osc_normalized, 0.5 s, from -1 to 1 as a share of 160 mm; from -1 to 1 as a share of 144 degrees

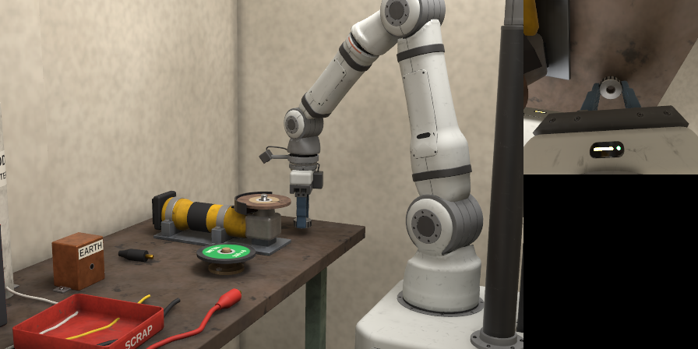R 414 -128 871, 0 0 -100, 31 -95 0, 39. Camera -270 1374 1313, 46 -87 -20, -89 -47 0

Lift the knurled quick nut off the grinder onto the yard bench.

[0.000, -0.004, -0.077, 0.000, 0.001, -0.007, 1.00]
